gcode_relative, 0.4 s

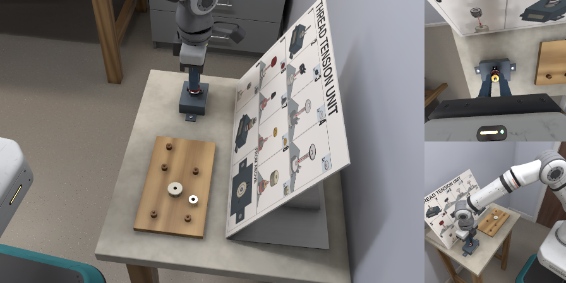R 474 424 69, 0 0 -100, 10 -100 0, 16. Camera 630 -259 718, -10 62 -78, 98 21 5

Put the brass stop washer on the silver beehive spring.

G91 G1 X0.2 Y0.1 Z-0.4 A-0.1 B0.1 C-0.1 S30.9
